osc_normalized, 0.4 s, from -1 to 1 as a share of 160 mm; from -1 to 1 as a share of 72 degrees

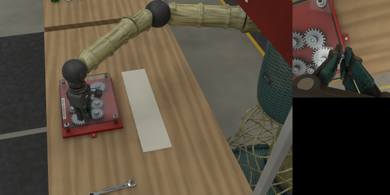R 945 -37 102, -2 2 -100, 52 85 0, 8. Base. Camera 904 879 1090, -16 -69 -71, -98 22 0

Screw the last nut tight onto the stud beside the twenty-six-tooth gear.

[0.394, -0.057, -0.036, -0.001, 0.003, 0.373, 0.91, 0.000, 0.000, 0.000]
